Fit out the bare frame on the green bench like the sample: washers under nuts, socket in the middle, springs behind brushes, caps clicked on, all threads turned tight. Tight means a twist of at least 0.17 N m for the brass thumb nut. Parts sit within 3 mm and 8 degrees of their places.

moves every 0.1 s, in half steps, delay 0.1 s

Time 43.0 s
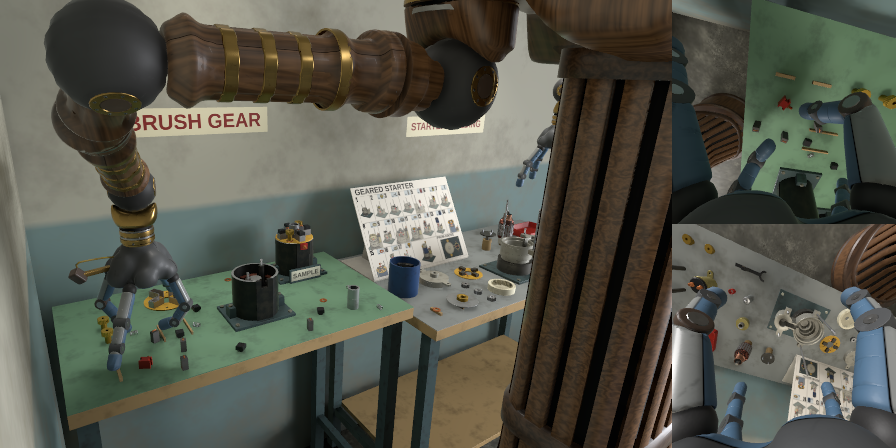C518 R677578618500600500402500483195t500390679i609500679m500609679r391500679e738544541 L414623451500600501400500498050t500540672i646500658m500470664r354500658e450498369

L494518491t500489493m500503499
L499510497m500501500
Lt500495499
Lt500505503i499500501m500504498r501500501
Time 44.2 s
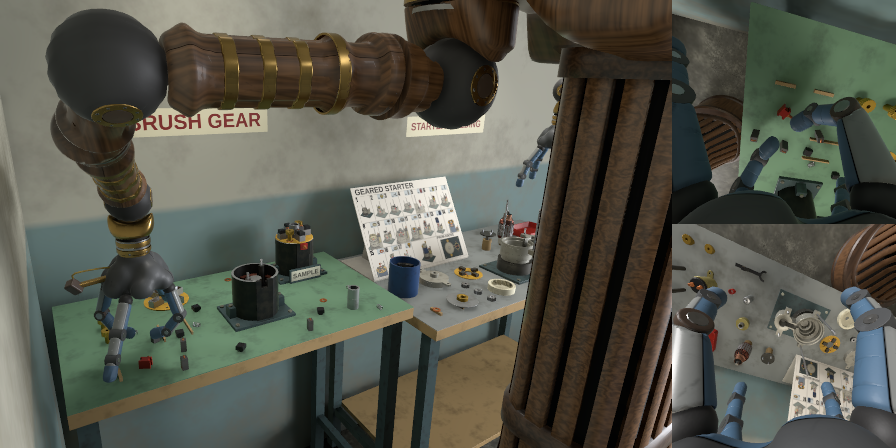C518 R677579618500600500402500483195t500390679i609500679m500609679r391500679e738544541 L413627450500600500400500498030t500526663i645500658m500476662r354500658e450501369

hold
hold
L501508498
L501524498
L499540497
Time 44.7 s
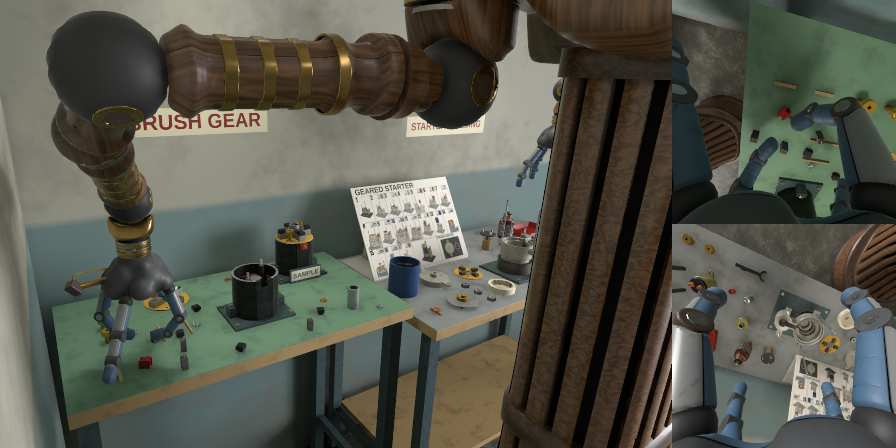C518 R677579618500600500402500483195t500390679i609500679m500609679r391500679e738544541 L413628449500600500400500498032t500526663i646500657m500474663r354500657e450502369

L499550494
L501546496e495532511
L499532497t500499500m500501500e495522511
L501516498t500495500m500505500e497512508
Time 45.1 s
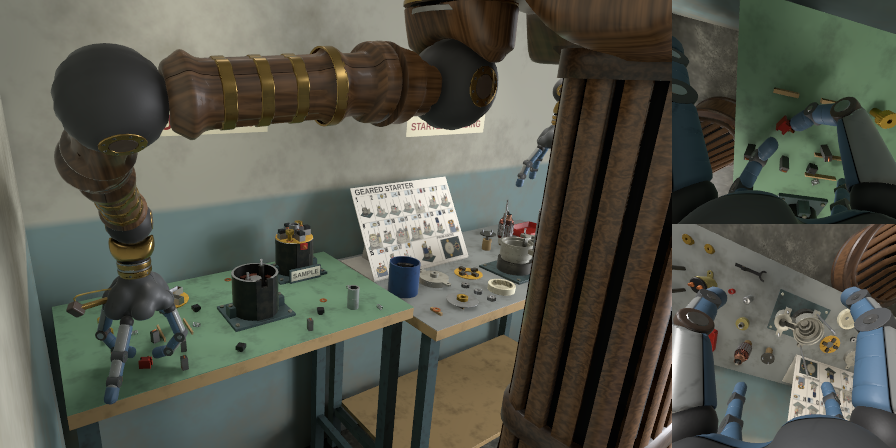C518 R677579618500600500402500483195t500390679i609500679m500609679r391500679e738544541 L412638449500600500400500498032t500526663i646500657m500474663r354500657e449509371

Le500504500
Lt500495500m500505500
Lt500495500m500505500
L500496500t500495500m500505500
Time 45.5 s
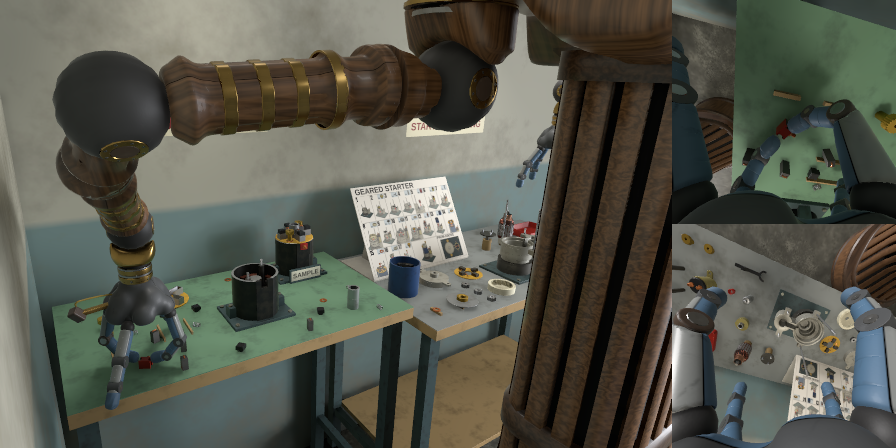C518 R677579618500600500402500483195t500390679i609500679m500609679r391500679e738545541 L412640449500600500400500498022t500520663i646500657m500479663r354500657e449510371

Lt500495500m500505500
Lt500495500m500505500
Lt500499499i499500501m500502498r501500501
Lt500497497i496500503m500506495r504500504
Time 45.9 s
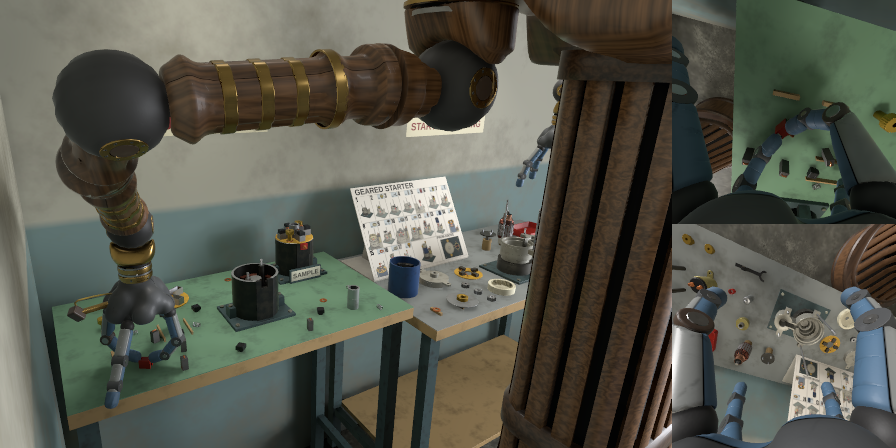C518 R677578618500600500402500483195t500390679i609500679m500609679r391500679e738544541 L412640449500600500400500498015t500516664i646500657m500482665r354500657e449510371

Lt500497496i493500506r507500506
Lt500495497i492500506m500507496r509500507
Li492500506r508500507
Lt500495497i492500506r505500504
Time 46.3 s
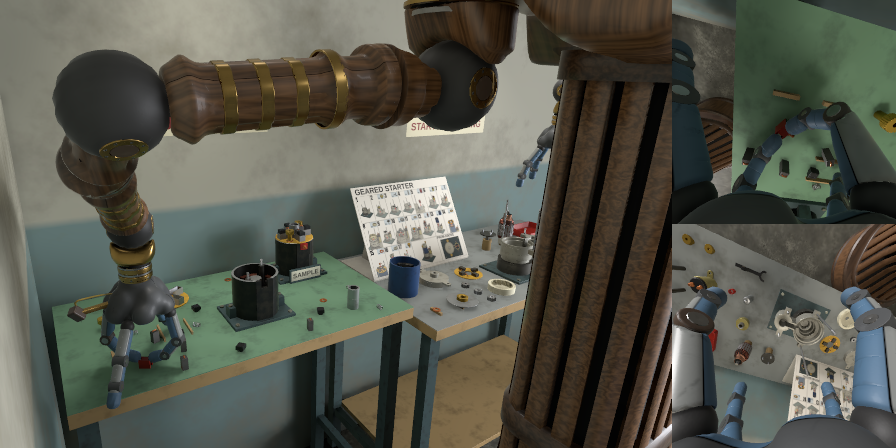C518 R677579618500600500402500483195t500390679i609500679m500609679r391500679e738544541 L412640449500600500400500498015t500517664i639500663m500482663r364500666e449510371

Li492500505
Li492500505r501500501
L501492498i492500505
L501480498i492500505r501500501
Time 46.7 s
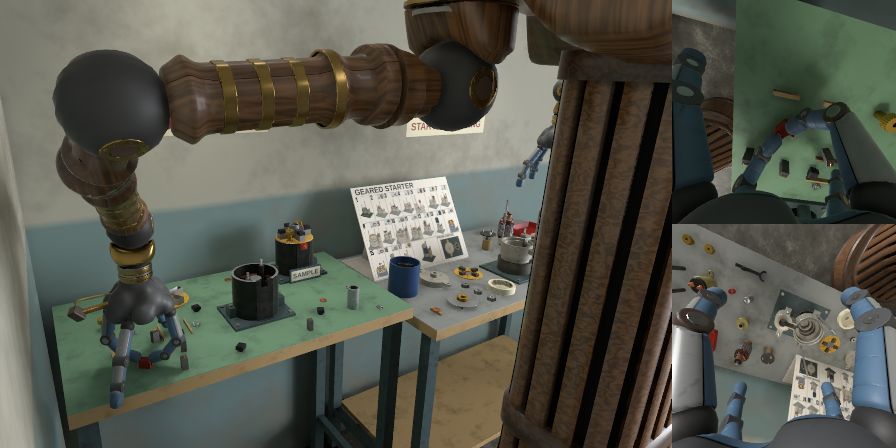C518 R677579618500600500402500483195t500390679i609500679m500609679r391500679e738544541 L412640449500600500400500498015t500517664i629500670m500482664r367500668e449510371

L503460499501492498500
L506442502501478498500i495500503e504460491
L508432506500456500500
L515428513500432500500
